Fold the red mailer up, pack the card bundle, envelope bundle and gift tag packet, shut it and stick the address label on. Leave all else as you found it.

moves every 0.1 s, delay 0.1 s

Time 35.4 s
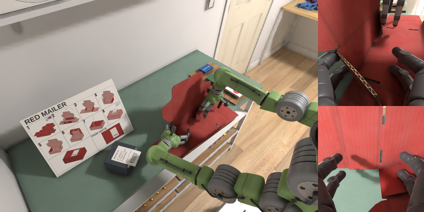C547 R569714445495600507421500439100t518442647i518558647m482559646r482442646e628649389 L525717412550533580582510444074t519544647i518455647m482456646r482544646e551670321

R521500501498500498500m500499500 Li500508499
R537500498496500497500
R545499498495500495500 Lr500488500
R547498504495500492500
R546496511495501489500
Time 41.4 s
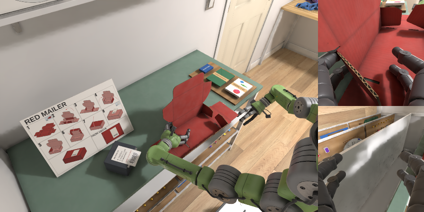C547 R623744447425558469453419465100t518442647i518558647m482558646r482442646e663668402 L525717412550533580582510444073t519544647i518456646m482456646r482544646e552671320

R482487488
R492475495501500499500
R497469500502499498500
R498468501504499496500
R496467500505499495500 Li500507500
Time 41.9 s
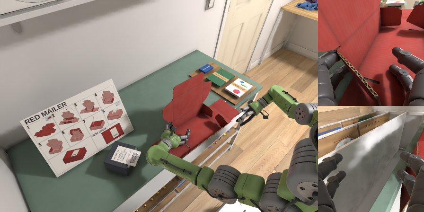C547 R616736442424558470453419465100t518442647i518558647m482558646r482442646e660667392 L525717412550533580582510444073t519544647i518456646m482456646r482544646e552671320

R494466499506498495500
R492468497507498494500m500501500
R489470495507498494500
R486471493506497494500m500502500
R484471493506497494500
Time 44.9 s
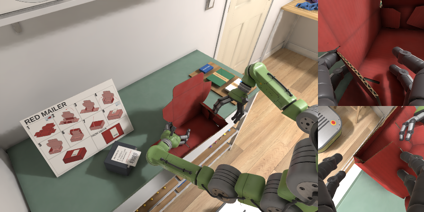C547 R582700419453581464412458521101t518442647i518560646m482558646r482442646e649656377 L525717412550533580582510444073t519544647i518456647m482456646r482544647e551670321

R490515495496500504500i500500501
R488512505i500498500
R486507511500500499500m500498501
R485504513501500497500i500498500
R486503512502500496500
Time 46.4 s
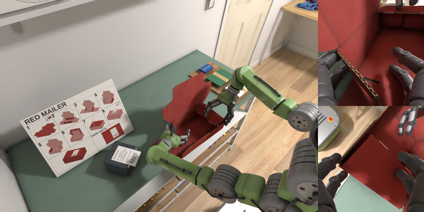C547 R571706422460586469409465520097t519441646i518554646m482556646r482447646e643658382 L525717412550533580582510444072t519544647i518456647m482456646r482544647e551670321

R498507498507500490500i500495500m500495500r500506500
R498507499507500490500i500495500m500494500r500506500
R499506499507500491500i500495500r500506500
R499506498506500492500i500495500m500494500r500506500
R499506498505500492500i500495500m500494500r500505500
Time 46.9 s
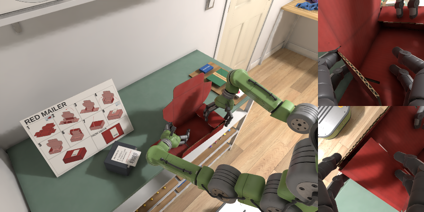C547 R572709421476595482404479516090t519441646i518547646m482554646r482455646e641657379 L525717412550533580582510444072t519544647i518457647m482456646r482544647e551670321

R500507499505500492500i500495500m500493500r500500501 Lr500491500
R500507499505500492500i500495500m500493501r500499500
R500506499505500492500i500495500m500493501r500499500
R500506499505500492500i500495500m500493501
R500506499505500492500i500495500
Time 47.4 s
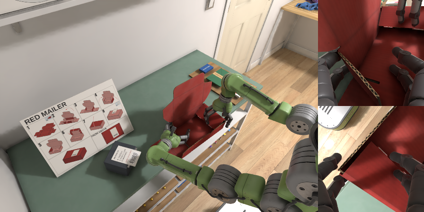C547 R572712420489599491402491515083t519441646i518540646m482551646r482456646e638657378 L525717412550533580582510444072t519544647i518457647m482456646r482544647e552670321

R500505500504500494500i500495500 Li500505499
R501505501502500496500i500495500
R501505500501500497500i500495500
R501505500501500497500i500495500m500499500
R502505500501500498500i500495500 Li500505500
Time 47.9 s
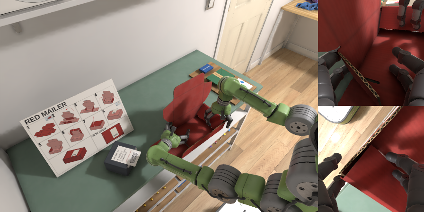C547 R573714420498600497401498514076t519441646i518533647m482549646r482456646e636657377 L525717412550533580582510444072t519544647i518457646m482456646r482544646e552670321

R502505501501500498500i500495500
R501505501501500498500i500495500m500499500
R501505500501500497500i500495500
R501505500501500497500i500495500
R501505500501500498500i500495500 Li500504500
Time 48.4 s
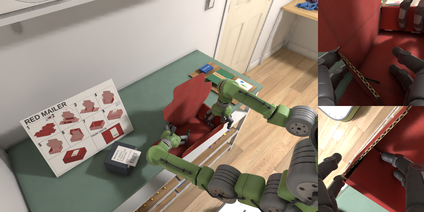C547 R575716420501600500401502514069t519441646i518526647m482552646r482456646e637658377 L525717412550533580582510444072t519544647i518457646m482456646r482544646e552670321

R501505501501500498500i500495500
R501505501501500498500i500495500m500498501
R501504500i500495500
R502504500i500495500
R502503501499501500500t499503500i500499500m500499500r500501500
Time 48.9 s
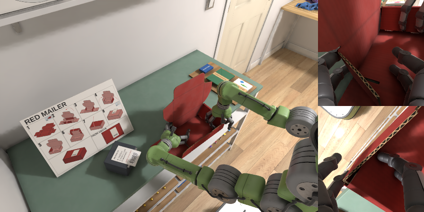C547 R576717419503600502401503514062t519441646i518519647m482552646r482456646e637659376 L525717412550533580582510444072t519544647i518456646m482456646r482544646e552670321

R502502502498501501500t499515500i500492497m500489500r500510499
R502501502498500502500
R502501501498500502500t500511500i500492497m500488500r500509499
R502501501t500507500i500493499m500489500r500507500 Li500503500
R502501501499500501500t500506500i500493499m500488500r500506500 Lr500492501
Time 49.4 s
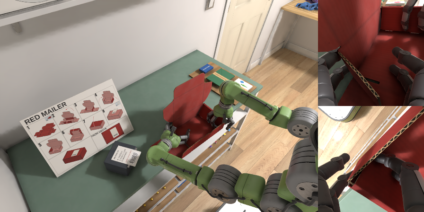C547 R578718419500600499401501514039t518456646i518511644m482547646r482466645e639659376 L525717412550533580582510444072t519544647i518457646m482456646r482544646e552670321

R501501501499500501500t500506500i500494500m500488500r500506500
Rt500506499i500494499m500488499r500506499
Rt500507499i500493499m500487499r500508499
Rt500508499i500491498m500486498r500509499
Rt500508499i500490497m500484498r500509498
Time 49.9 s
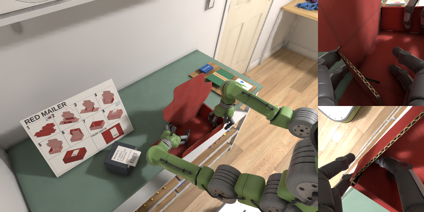C547 R578718419499600498401499514020t518466646i518503644m482538647r482476645e640659375 L525717412550533580582510444072t519544647i518457647m482456646r482544647e552670321

Rt500508499i500488496m500482497r500510498
Rt500507499i500487495m500481497r500509498
Rt500506499i500486494m500481496r500510498 Li500502500
Rt500505499i500486493m500480496r500511497 Lr500491500
Rt500505499i500485492m500479495r500512496
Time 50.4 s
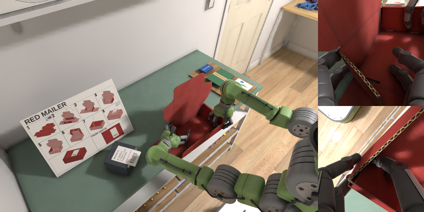C547 R577717420499600498401499514006t518476645i518498644m482533646r482482645e640659375 L525717412550533580582510444072t519544647i518457647m482456646r482544647e552670321

Rt500506498i500483490m500478494r500513495
Rt500506498i500482489m500477493r500515494 Li500501500
Rt500507498i500481489m500476493r500516494
Rt500508498i500480488m500475493r500517494
Rt500509497i500479486m500474492r500518492
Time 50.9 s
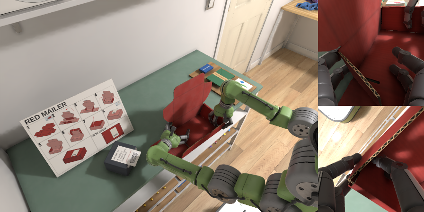C547 R577717420499600498401499514005t518477644i518498644m482532646r482483644e640659375 L525717412550533580582510444072t519544647i518456647m482456646r482544647e552670321

Rt500509497i500478486m500472492r500519492
Rt500510496i500477484m500471491r500520491
Rt500511496i500476483m500471490r500521490
Rt500512496i500475483m500471490r500522490
Ri500474481m500470489r500523489
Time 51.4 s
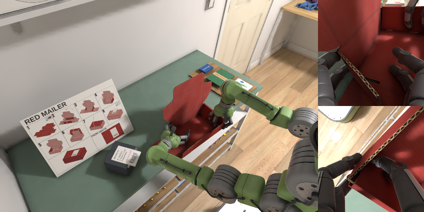C547 R577717420498600498401499514004t519478644i518498644m482530646r482483644e640659375 L525717412550533580582510444072t519544647i518456647m482456646r482544647e552670321

R502502501498500501500t500513495i500473480r500524488
R503500501495500505500t499514495i500471479m500471490r500525488
R504499502493500507500t499515494i500470477m500471489r500526487
R503498502492500508500t499515494i500469476m500471489r500526487
R503497502492500509500t499515493i500467473m500470488
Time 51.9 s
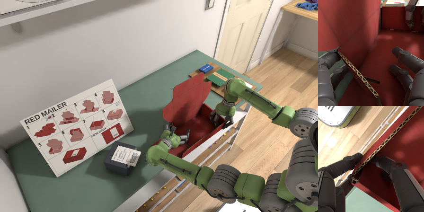C547 R578717420490599491402491515003t519479644i518498645m482526645r482486643e642660375 L525717412550533580582510444073t519544647i518456647m482456646r482544646e552670321

R503497502492500509500t499516493i500466472m500469488r500526487
R503496503492499510500t499516492i500465470m500470487r500527486
R502495503492499510500t499517492i500464469m500470487r500528486
R502495502493499508500t499518491i500463467r500528485 Lr500490500
R501495501i500463466m501478490
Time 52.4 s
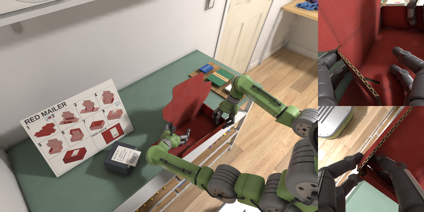C547 R579717420473594479404476518001t520481644i518498645m482518644r482487642e646661375 L525717412550533580582510444073t519544647i518456647m482456646r482545646e552670321

R500496501498499502500
hold
hold
R499497500502499496500i501462465m501477489r501527486
R498498500506499490500t498512495i501469475m501484494r501520492
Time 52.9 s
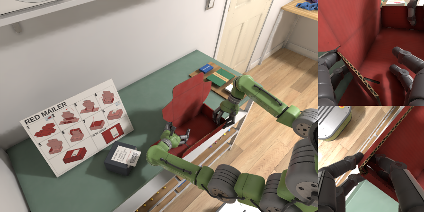C547 R579717420472594479405475518001t520481644i518498645m482519644r482487642e647661375 L525717412550533580582510444073t519544647i518456647m482456646r482544646e552670321

R498499499508499488500t498508496i501473479m501491496r501516494 Lr500490501
R498499499508499487500t498506497i501477483m501497498r501512495 L502514497i500503500
R498501499509499487500t498505498i501480486m501501500r501509496 L500508497500500504500
R498502499509499488500t499504498i501482488m501503500r501507497 L496500495499501503500
R500502499506499492500t499504499i501484490m502505501r501505498 L486492490499501503500r500490500
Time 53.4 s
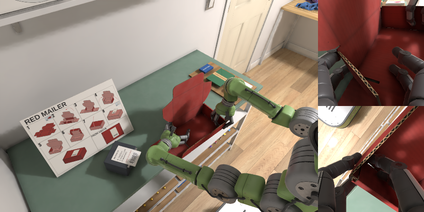C547 R578717420494600494401495516003t519477645i518496643m482518644r482487644e642659375 L525717412551534579582509444073t519544647i518456647m482456646r482543647e552670320

Rt499504499i501486492m502505502r502504499 L477483486499500504500i500502500
R501500498t499506498i501490494m502502501r502502499 L473476479499502506500i500499500r500504500
Ri502491495m502500500r502501499 L472472474500503509500i500498500r500508500
R501500499500498500500i502492495m502499499r502501499 L474469473502505512500r500508499
R500500499500497500500i502492495m502499499r502501499 L480467474504507515500r500505499
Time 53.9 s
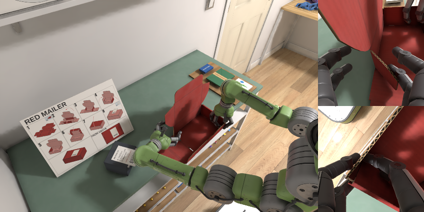C547 R578718420499600497401500515002t519475645i518493642m482523645r482487644e640659375 L511706402549540578579517441071t519544647i518457647m482456646r482540647e547666318

R500500500500497500500i502492496m502500500r502501500 L492469481506509517500
R501500500501497500500t499505499i502493496m502500501r502501500 L507474489508511518500
R502500500501497500500i502493496m502500501r502501500 L521480497510513518500
R502500499500497500500i502493496m502500500r502501499 L529484503511514518500
R501500499500497500500t499506498i502494496m502499499r502501499 L533487507510513518500
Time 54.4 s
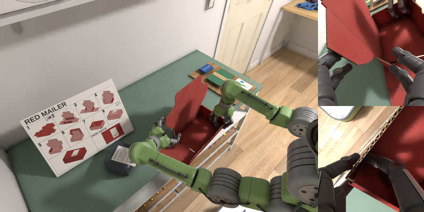C547 R578717420500600498400500509003t518475645i518493642m482524646r482486644e640659375 L512692395549545575556550434072t519544647i518456647m482456646r482544646e550663314

R500500500500497500500i502494497m502499499r502500500 L533488508511513517500
Ri502495497m502499499r502500500 L533489511511514516500
Ri502495497m502498500r502500500 L534491516511514517500
R501500500500500500500i502496497m502498500r502500500 L535495523512514516500
Ri502496498m502499500r502500500 L535498530512514515500
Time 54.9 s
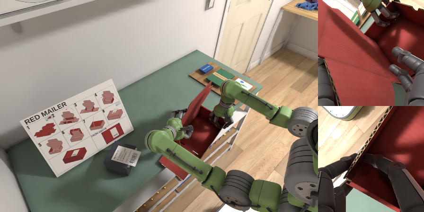C547 R578718420500600498400500506003t518474645i518493642m482524645r482486644e640659375 L530686401553546572519576437073t519544647i518455647m482456646r482544646e560666313

R500499499t500506498i502497499m500494498r502503499 L534500535511513514500
Ri502498500r502507498 L536505539511513514500i500504500
Ri502498499r502510496 L538508541511513514500i500508500
Ri502494497r502513495 L538510542510513514500i500510501
Rt499506499i500490495r500516495 L540514542509512515500i500512501
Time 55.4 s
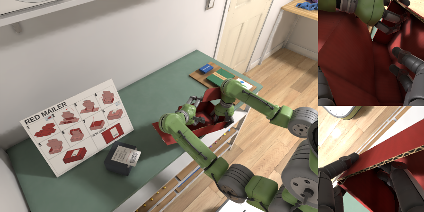C547 R578717421499600499400499507010t519472645i518498644m482518643r482474647e640659375 L546684420559543568485589456081t519544647i518447645m482456646r482544646e561668320

L543519543508511515500i500517503
L547527544505508513500i500524504
L547534544501504510500i500534507
R499502504500500499500 L494504499498499499500i500543509
Li500548508
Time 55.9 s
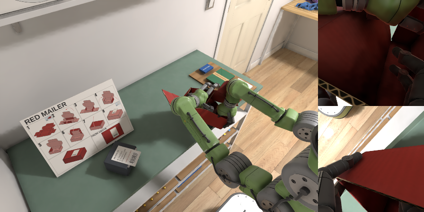C547 R579716421489599502401489509012t521477644i518506647m482518643r482466647e644661373 L562679436565540564469592475094t519544647i518434640m482456646r482544646e561666333

Li500539503
hold
Li500519500
Li500515500
Li500512500r500499501
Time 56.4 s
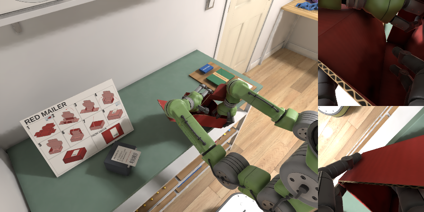C547 R579716422490599503401490510011t519477644i518504647m482518643r482474646e645661372 L555679432565539565473592472062t519544647i518466648m482456646r482545646e559666330

L503509498499497502500t500503500i500507501m500497500r500502501
R497499497498497496500 L497509492497495499500t500509500i500499502m500491500r500509501
R496499496497497496500 L491510486495494497500t500514500i500490502m500486500r500516500
R496499496497498496500 L487509484494493496500t500516500i500482502m500483500r500522499
R497500496498498496500 L485508484494492495500t500513500i500480500m500486500r500521497
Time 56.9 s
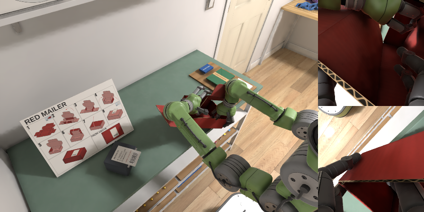C547 R579716422493600502401493509011t519476645i518503647m482518643r482475646e644661373 L552681429563541566478591464086t519556647i518454649m482446647r482557647e559667328

R498500496498498497500 L484506484494492495500i500483499r500515497
R499499496498498498500 L485505483494492495500i500488498r500508498
R499499497498498499500r500510497 L485503483493492494500i500493498r500503499
R499499497498498499500 L485503484493493494500r500499501
R499500497499498498500 L484503484493493494500i500500499r500496501
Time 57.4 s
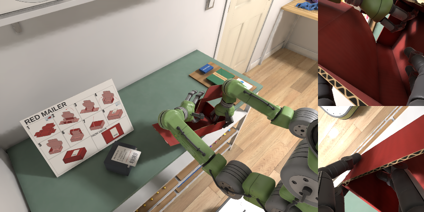C547 R578717421497600499400497507007t519476645i518500646m482518643r482481645e641659374 L543683421557544569493587451120t519566647i518430647m482435647r482575644e560667323

R499500497499498498500t500503499i500488493r500506498 L484503484493493494500r500494501
R500500497 L484502484493494494500i500502499r500494501
R500499498499499499500i500490494r500503499 L485501484494494494500i500503500r500495501
R501500498499499499500i500492496r500502500 L485502484494493495500r500496501
R500500498499499499500i500493496r500501500 L486502485493494495500i500502500
